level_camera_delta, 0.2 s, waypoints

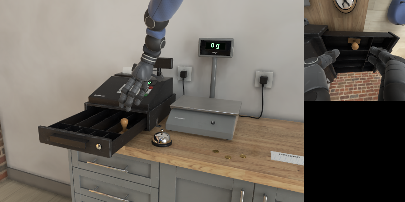R -78 280 994, -35 94 4, -38 -11 -92, 87, tips 0 -56 177, 15 54 179, -15 54 179. Camera 446, 0 26 96, 100 -1 0

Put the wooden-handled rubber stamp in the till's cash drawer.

R511466499499500500501t500500500i500501500m500501500
